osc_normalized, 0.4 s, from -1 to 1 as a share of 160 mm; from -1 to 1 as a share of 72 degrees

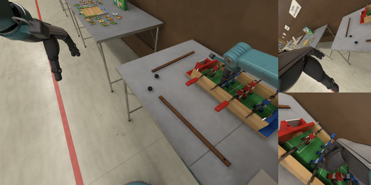R 665 -405 87, -2 -1 -100, 60 -80 0, 12, tips 15 31 124, 22 58 125, 5 58 125. L 448 244 319, -3 0 -100, -100 0 3, 96, tips 15 12 123, 21 -106 124, 4 -106 125. Base. Camera 161 6 554, 63 5 -77, 8 -100 0

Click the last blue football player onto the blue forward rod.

[0.000, 0.000, 0.000, 0.000, 0.000, 0.000, 0.63, -0.011, -0.134, 0.042, 0.006, 0.086, 0.029, -0.001, 0.057, 0.020, 0.000, 0.000, 0.000, 0.000, 0.000, 0.000, -1.00, 0.000, 0.000, 0.000, 0.000, 0.000, 0.000, 0.000, 0.000, 0.000, 0.000, 0.000, 0.000]
